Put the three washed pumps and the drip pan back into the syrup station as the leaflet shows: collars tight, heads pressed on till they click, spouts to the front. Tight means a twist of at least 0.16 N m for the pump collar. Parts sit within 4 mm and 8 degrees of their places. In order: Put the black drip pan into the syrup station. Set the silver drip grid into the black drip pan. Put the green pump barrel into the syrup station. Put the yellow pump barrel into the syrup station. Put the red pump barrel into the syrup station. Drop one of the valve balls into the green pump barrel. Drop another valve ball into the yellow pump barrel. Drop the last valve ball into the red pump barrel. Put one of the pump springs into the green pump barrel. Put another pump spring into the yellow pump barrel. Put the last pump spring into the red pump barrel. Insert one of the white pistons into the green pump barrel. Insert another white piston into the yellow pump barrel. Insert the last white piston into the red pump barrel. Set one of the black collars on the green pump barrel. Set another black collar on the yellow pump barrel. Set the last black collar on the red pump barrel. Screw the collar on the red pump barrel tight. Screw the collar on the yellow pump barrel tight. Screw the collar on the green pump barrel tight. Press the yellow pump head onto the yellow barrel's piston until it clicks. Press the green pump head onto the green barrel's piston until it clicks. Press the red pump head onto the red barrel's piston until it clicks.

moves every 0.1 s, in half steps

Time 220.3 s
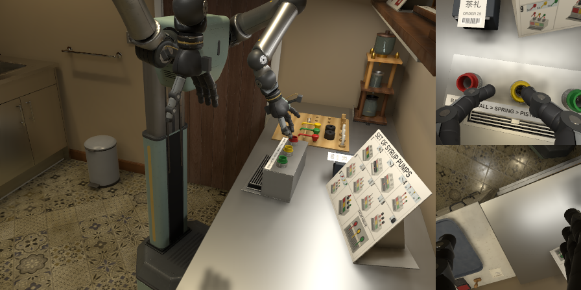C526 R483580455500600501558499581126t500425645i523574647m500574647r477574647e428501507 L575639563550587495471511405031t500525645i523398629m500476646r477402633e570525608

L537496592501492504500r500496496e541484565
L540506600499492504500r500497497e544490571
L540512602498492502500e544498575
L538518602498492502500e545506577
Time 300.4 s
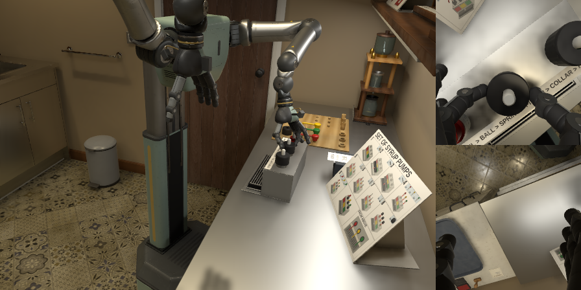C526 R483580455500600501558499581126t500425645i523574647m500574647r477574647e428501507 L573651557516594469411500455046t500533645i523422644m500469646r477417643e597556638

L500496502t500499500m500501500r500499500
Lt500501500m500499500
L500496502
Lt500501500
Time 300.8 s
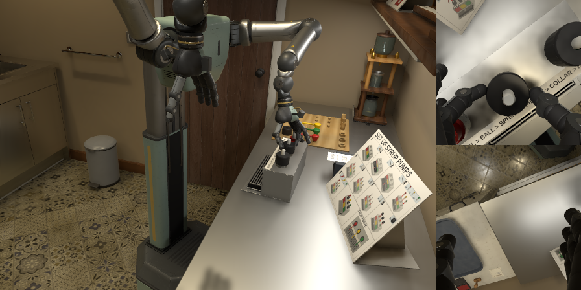C526 R483580455500600501558499581126t500425645i523574647m500574647r477574647e428501507 L573651557516594469411500455050t500534645i523422644m500466647r477416643e597555638

L501496504t500501500m500499500r500501501
L499496504t500505500i500495498m500496500r500497498
Lt500507500i500486493m500494500r500490493
Li500485492m500495500r500486490
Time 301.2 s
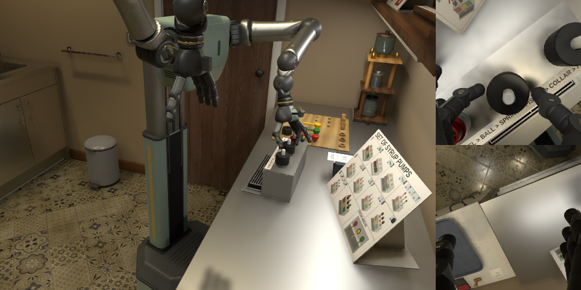C526 R483580455500600501558499581126t500425645i523574647m500574647r477574647e428501507 L573650557516594469411500455059t500539645i523414641m500463647r477414642e597555638

Lt500503500i500487491r500488491
L500496502i500488491m500499500
L500478502i500491493r500495496
L501456504t500502500i500493495m500498500r500489491
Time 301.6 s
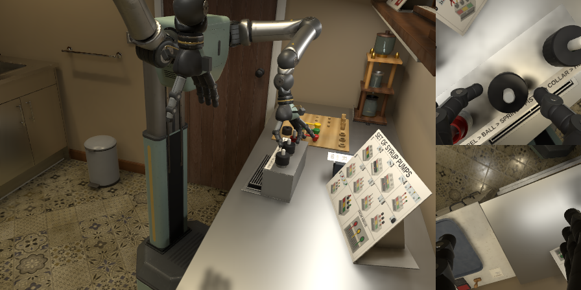C526 R483580455500600501558499581126t500425645i523574647m500574647r477574647e428501507 L574647557516594469411500455062t500541645i523400631m500461647r477407637e597554638

L501442508500498500500
L506438517500494500500r500492493
L517448538500492502500
L530464560500488502500
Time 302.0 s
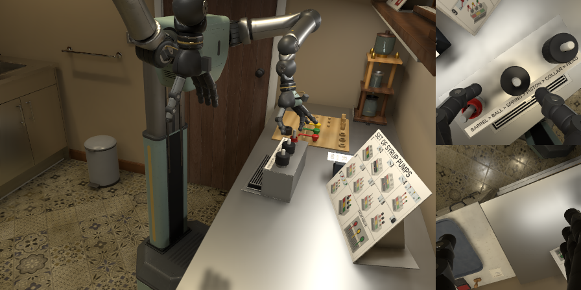C526 R483580454500600501558499581126t500425645i523574647m500574647r477574647e428501507 L576636562517594470413500451065t500542645i523397629m500460647r477398629e597547644

L543484583500486500500
L549496594500484500500
L548506599500484500500e501508599
L548512599502484500500e495508596
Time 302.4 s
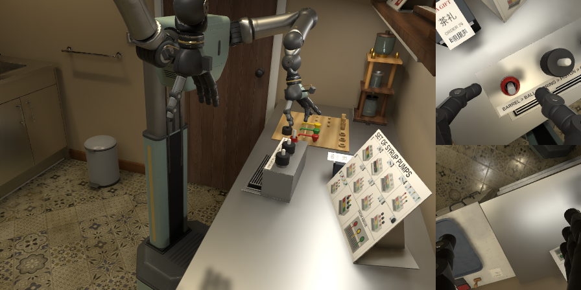C526 R484579455500600501558499581126t500425645i523574647m500574647r477574647e428501507 L587636583520594472420500441065t500542645i523398629m500460647r477397629e598547665

L550512598502482500500
L547512595500482500500
L546514599500484500500
L544514601500484500500
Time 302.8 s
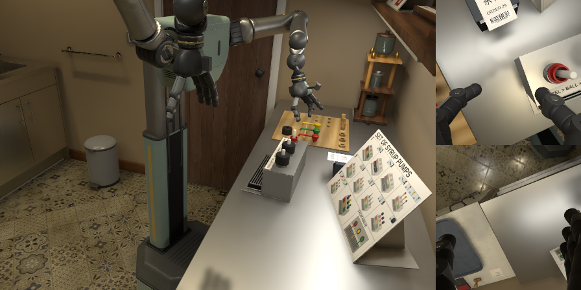C526 R483580455500600501558499581126t500425645i523574647m500574647r477574647e428501507 L597639604523594475428499431065t500542645i523398629m500460647r477397629e594552689

L538514604500482500500
L532514603502482500500
L526514603502484500500
L520514604500484498500
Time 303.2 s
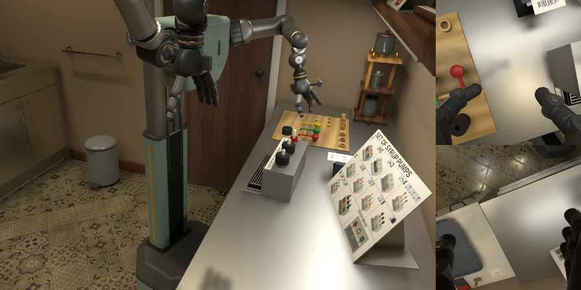C526 R484579455500600501558499581126t500425645i523574647m500574647r477574647e428501507 L604642627526594478437499422065t500542645i523398629m500460647r477397629e583560711

L508512608500484498500
L499512609502482500500
L486514607502482500500
L475518602500484500500e400542568
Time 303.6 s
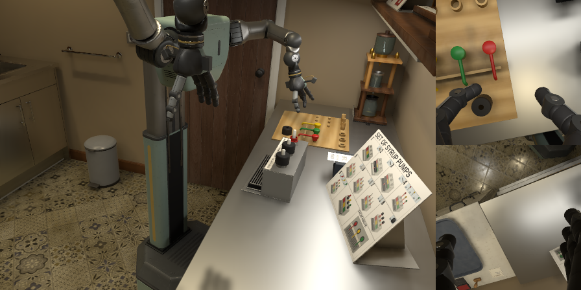C526 R484579455500600501558499581126t500425645i523574647m500574647r477574647e428501507 L603646650529594482448500415065t500542645i523398629m500460647r477397629e564568730

L471532597500484500500e397540558
L470548589500482500500e401526548
L476568574500482500500
L481582557500484500500
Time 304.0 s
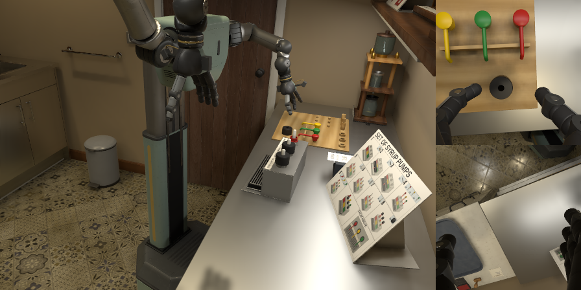C526 R483579455500600501558499581126t500425645i523574647m500574647r477574647e429501507 L597658668531594486459499409065t500542645i523398629m500460646r477397629e542575741

L489588536502484500500
L492586519502486500500e516488498
L495568509500490498500e529478490
L497544504500494498500e529482488
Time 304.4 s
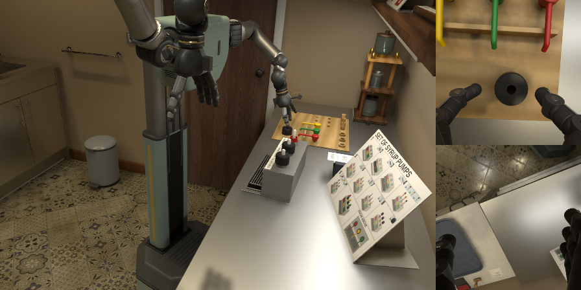C526 R484580455500600501558500581126t500425645i523574647m500574647r477574647e429501507 L596675672532594489468500405065t500542645i523398629m500459646r477397629e543572741

L496522503e517492494
hold
hold
hold
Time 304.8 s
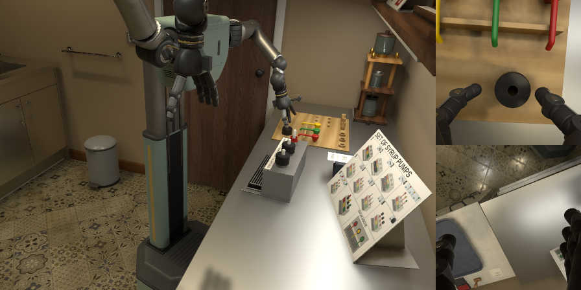C526 R484579455500600501558500581126t500425645i523574647m500574647r477574647e429501507 L596677673532594490468500405065t500542645i523398629m500459646r477397629e545571740

hold
L498500498
hold
L496500497
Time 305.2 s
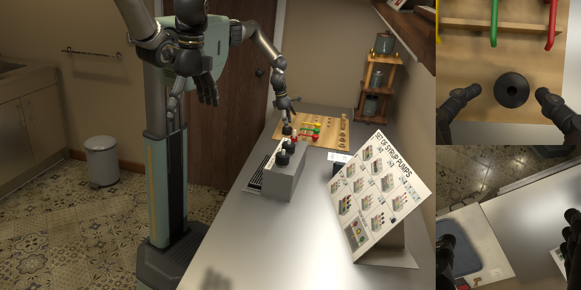C526 R484579455500600501558500581126t500425645i523574647m500574647r477574647e429501507 L596677672532594490468500405065t500542645i523398629m500459646r477397629e545571740

L494504497e515490494
L494508497498498500500e516488496
L496510497t500497500m500504500e515492494
L498514498t500493500m500507500e519492493
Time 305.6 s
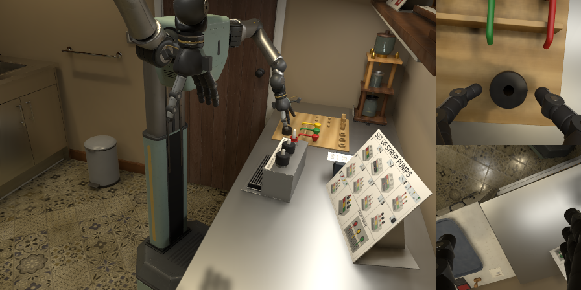C526 R484579455500600501558500581126t500425645i523574647m500574647r477574647e429501507 L595679671532594489469500405062t500541645i523398629m500461647r477397629e548569739

L498518500t500490500m500510500
L498520500t500488500m500511500
L498516502t500498500m500504500r500501501
L498508502t500494499i500502502m500510498r500504503
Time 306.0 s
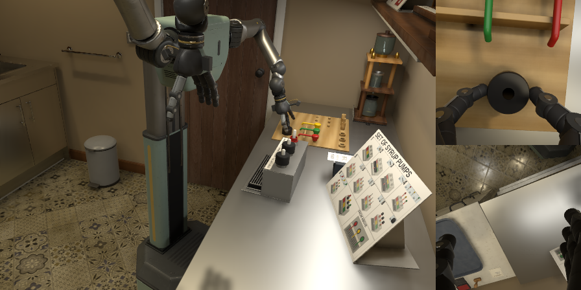C526 R484579455500600501558500581126t500425645i523574647m500574647r477574647e429501507 L595683671532594489469500405048t500534645i523398629m500468647r477398629e551569738

Lt500489497i500505504m500518495r500506505
Lt500486497i500508506m500520495r500506505
Lt500486497i500507505m500520495r500506505
Li500506505r500506505
